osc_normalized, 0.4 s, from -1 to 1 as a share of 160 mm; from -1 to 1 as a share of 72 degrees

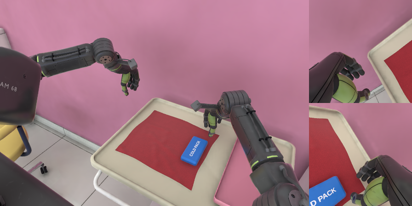R 643 -117 833, 0 0 -100, 84 54 0, 34, tips 15 22 125, 21 71 126, 4 72 125, -13 72 122, -27 74 109. L 608 214 910, -1 0 -100, -100 1 1, 32, tips 15 -24 124, 21 -70 125, 4 -71 125, -12 -72 122, -27 -74 109. Base. Camera 23 -250 1381, 70 42 -58, 52 -85 1

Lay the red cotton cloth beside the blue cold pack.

[0.150, -0.038, -0.013, 0.001, 0.000, -0.224, 0.28, 0.000, 0.000, 0.000, 0.000, 0.000, 0.000, 0.000, 0.000, 0.000, 0.000, 0.000, 0.000, 0.000, 0.000, 0.000, 0.333, -0.330, -0.315, 0.000, 0.000, 0.000, 0.31, 0.000, 0.000, 0.000, 0.000, 0.000, 0.000, 0.000, 0.000, 0.000, 0.000, 0.000, 0.000, 0.000, 0.000, 0.000, 0.000, 0.000, 0.000]
